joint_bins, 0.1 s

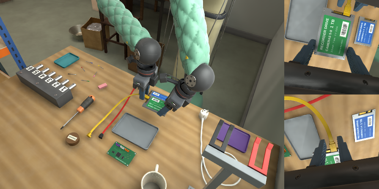R joints 65 7 -86 75 65 -84 148, 788 178 115, 0 -1 -100, -98 -18 0, 25. L joints 102 -18 145 94 94 59 25, 785 281 116, 7 -40 -91, -98 -19 0, 69. Torso joints 875. Camera 1208 486 660, -55 -42 -72, -64 77 4

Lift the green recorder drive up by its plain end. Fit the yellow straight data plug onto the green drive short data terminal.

128 128 128 128 128 128 128 65 128 128 128 128 128 128 128 127 128
